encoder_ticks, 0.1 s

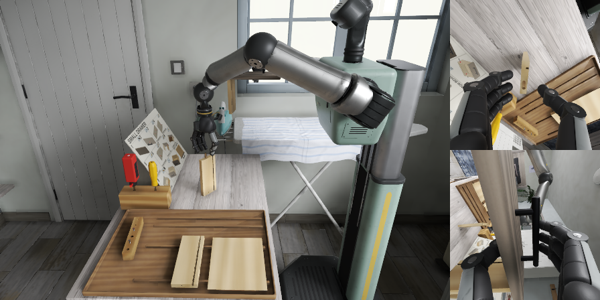R joints 101 115 -94 120 -13 69 86, 377 -343 457, 28 96 -1, 2 1 100, 47, tips 0 -35 145, 23 30 146, 0 30 146, -23 30 146. L joints 120 -1 -128 80 -56 36 130, 579 -8 207, 0 0 -100, -74 67 0, 43, tips 0 31 145, 23 -29 147, 0 -29 147, -23 -29 147. Torso joints 742. Base. Camera 453 1106 725, 4 -91 -42, -100 -4 -2
3203,3362,979,3416,1897,2831,3023,47,0,-35,145,23,30,146,0,30,146,-23,30,146,3409,2033,588,2953,1412,2456,3524,43,0,31,145,23,-29,147,0,-29,147,-23,-29,147,742,0,0,2048

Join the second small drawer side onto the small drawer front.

3204,3362,979,3416,1899,2832,3024,33,0,3,131,23,11,142,0,10,140,-23,11,142,3384,2022,571,2953,1439,2434,3541,42,0,31,145,23,-29,147,0,-29,147,-23,-29,147,742,0,0,2048
